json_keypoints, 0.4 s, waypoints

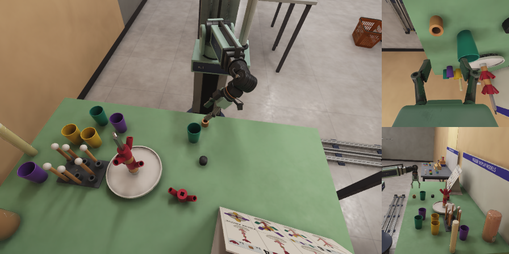R 541 -3 132, 7 -57 -82, 99 10 2, 66. Base. Camera 1118 -15 815, -57 -6 -82, -13 99 2
{"arm": {"points": [531.9, 65.7, 230.5, 497.9, -6.8, 131.4, 583.3, 1.7, 133.0]}, "base": [0.0, 0.0, 0.000]}

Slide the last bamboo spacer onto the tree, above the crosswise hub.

{"arm": {"points": [522.9, 76.7, 170.5, 480.0, 8.8, 71.6, 565.7, 8.4, 71.9]}, "base": [0.0, 0.1, 0.000]}
